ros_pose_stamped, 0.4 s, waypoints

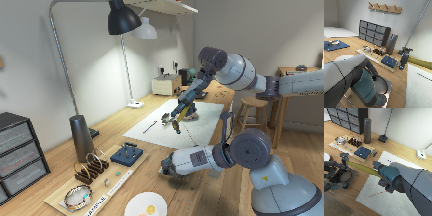R 766 -51 111, -31 22 -93, 95 4 -31, 0, tips 83 118 98, 32 59 91, 7 57 83. L 772 131 39, 49 -51 -71, -71 -70 0, 45, tips 22 -13 153, 22 -102 155, 8 -55 83. Base. Camera 601 559 426, 42 -82 -38, -90 -44 -6
right_pose: {position: {x: 0.7662, y: -0.0514, z: 0.1112}, orientation: {x: -0.692, y: -0.696, z: 0.031, w: 0.190}}
right_gripper: {position: 0.0000}
right_thumb: {thumb_x: 0.0831, thumb_y: 0.1185, thumb_z: 0.0979}
right_index: {index_x: 0.0323, index_y: 0.0593, index_z: 0.0907}
right_middle: {middle_x: 0.0073, middle_y: 0.0572, middle_z: 0.0826}
left_pose: {position: {x: 0.7722, y: 0.1310, z: 0.0385}, orientation: {x: 0.852, y: -0.357, z: 0.352, w: 0.150}}
left_gripper: {position: 0.0446}
left_thumb: {thumb_x: 0.0221, thumb_y: -0.0134, thumb_z: 0.1533}
left_index: {index_x: 0.0220, index_y: -0.1018, index_z: 0.1545}
left_middle: {middle_x: 0.0085, middle_y: -0.0550, middle_z: 0.0833}
base: {forward: 0.0000, left: 0.0000, turn_left: 0.000}

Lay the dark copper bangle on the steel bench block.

right_pose: {position: {x: 0.7660, y: -0.0514, z: 0.1121}, orientation: {x: -0.692, y: -0.696, z: 0.028, w: 0.191}}
right_thumb: {thumb_x: 0.0829, thumb_y: 0.1180, thumb_z: 0.0989}
right_index: {index_x: 0.0318, index_y: 0.0600, index_z: 0.0864}
right_middle: {middle_x: 0.0073, middle_y: 0.0585, middle_z: 0.0777}
left_pose: {position: {x: 0.7719, y: 0.1311, z: 0.0389}, orientation: {x: 0.852, y: -0.357, z: 0.352, w: 0.149}}
left_gripper: {position: 0.0448}
left_thumb: {thumb_x: 0.0219, thumb_y: -0.0123, thumb_z: 0.1533}
left_index: {index_x: 0.0219, index_y: -0.1029, index_z: 0.1545}
left_middle: {middle_x: 0.0085, middle_y: -0.0545, middle_z: 0.0836}
base: {forward: 0.0000, left: -0.0001, turn_left: 0.000}
